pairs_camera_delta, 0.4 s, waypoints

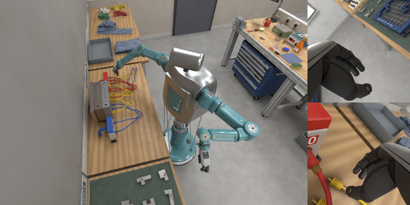R -411 -314 1903, -7 68 73, -53 -65 55, 28, tips 15 25 124, 21 68 125, 4 68 125. L 295 389 1064, 2 65 76, -20 -75 64, 28, tips 15 -25 124, 21 -69 125, 4 -69 125. Base. Camera 1305, -2 -65 -76

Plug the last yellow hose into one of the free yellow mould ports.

R: position x=-5 y=+39 z=+41 rotation rx=+0.2 ry=-0.5 rz=+0.0 grip=-1 thumb thumb_x=+0 thumb_y=+0 thumb_z=+0 index index_x=+0 index_y=+0 index_z=+0 middle middle_x=+0 middle_y=+0 middle_z=+0 | L: position x=+1 y=+0 z=+0 grip=-1 thumb thumb_x=+0 thumb_y=+1 thumb_z=+0 index index_x=+0 index_y=+0 index_z=+0 middle middle_x=+0 middle_y=+0 middle_z=+0
